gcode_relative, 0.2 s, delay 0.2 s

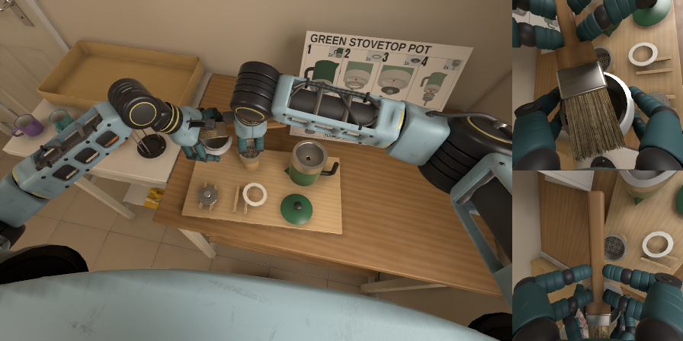R 474 83 198, 38 15 -91, -88 -24 -40, 10, tips 19 -14 108, 19 13 108, -19 13 108, -19 -13 108. L 459 167 163, 33 -42 -85, -93 3 -38, 81, tips 19 47 131, 19 -50 132, -19 -52 132, -19 52 132. Base. Head 8 62. Camera 118 11 674, 46 6 -88, 14 -99 0

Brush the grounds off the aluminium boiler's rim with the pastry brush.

T1 G91 G1 X2.8 Y2.5 Z-4.5 A-1.1 B0.4 C-0.2 S0.0
T2 G91 G1 X0.0 Y0.0 Z0.0 A0.0 B0.0 C0.0 S66.5
